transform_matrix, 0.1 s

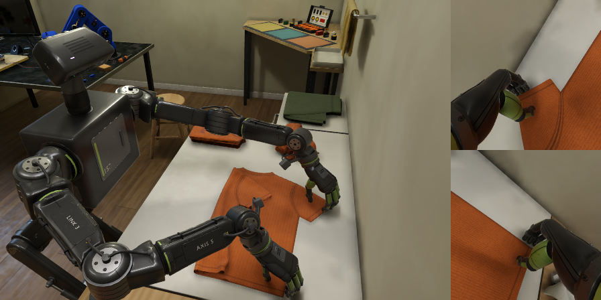R 631 -162 20, -5 -1 -100, 100 -1 -5, 38, tips 15 21 125, 21 73 125, 4 73 125, -12 73 122, -28 76 109. L 716 149 25, 0 4 -100, -88 48 2, 38, tips 15 -20 124, 21 -73 125, 4 -74 125, -12 -74 121, -28 -76 109. Base. Camera 649 -694 776, -23 80 -56, 96 27 -2
right matrix: 0.010 0.999 -0.047 0.631 1.000 -0.010 -0.008 -0.162 -0.009 -0.047 -0.999 0.020; gripper: 0.038; thumb: 0.015 0.021 0.125; index: 0.021 0.073 0.125; middle: 0.004 0.073 0.125; ring: -0.012 0.073 0.122; little: -0.028 0.076 0.109
left matrix: -0.481 -0.876 0.001 0.716 -0.876 0.481 0.039 0.149 -0.035 0.018 -0.999 0.025; gripper: 0.038; thumb: 0.015 -0.020 0.124; index: 0.021 -0.073 0.125; middle: 0.004 -0.074 0.125; ring: -0.012 -0.074 0.121; little: -0.028 -0.076 0.109
base: 0.000 0.000 0.000

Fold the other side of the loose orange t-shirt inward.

right matrix: 0.011 0.999 -0.045 0.631 1.000 -0.011 -0.009 -0.163 -0.009 -0.045 -0.999 0.016; thumb: 0.015 0.020 0.125
left matrix: -0.483 -0.876 0.000 0.716 -0.875 0.482 0.037 0.149 -0.033 0.018 -0.999 0.020; thumb: 0.015 -0.021 0.124; index: 0.021 -0.072 0.125; middle: 0.004 -0.073 0.126
